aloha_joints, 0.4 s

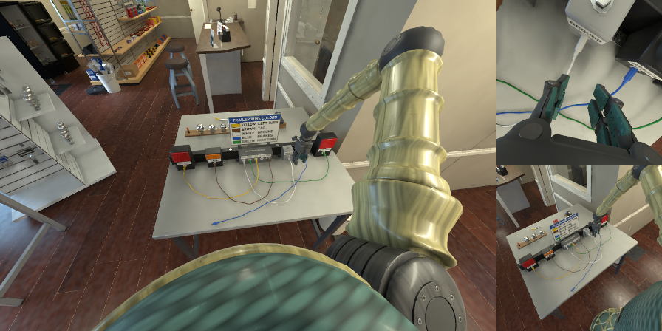R joints 125 46 -4 92 -45 -30 3, 656 -639 83, 1 0 -100, -9 -100 0, 46. Torso joints 844. Base. Camera 122 -40 842, 61 -29 -74, -43 -90 0
[2.174, 0.802, -0.065, 1.601, -0.780, -0.527, 0.058, 0.41, 0.844, 0.000, 0.000, 0.000]

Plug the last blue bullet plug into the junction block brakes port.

[2.192, 0.759, -0.041, 1.743, -0.935, -0.479, 0.083, 0.51, 0.845, 0.000, 0.000, -0.001]
